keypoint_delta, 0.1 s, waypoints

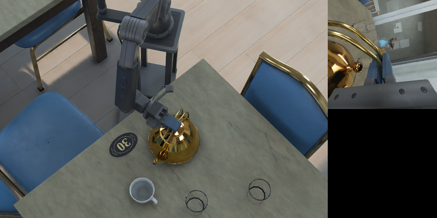R 77 1734 725, 82 1 -57, -3 -100 -6, 6. Camera 2674, 2 91 41, 100 -2 0

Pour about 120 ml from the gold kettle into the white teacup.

R500500500501517502499481500
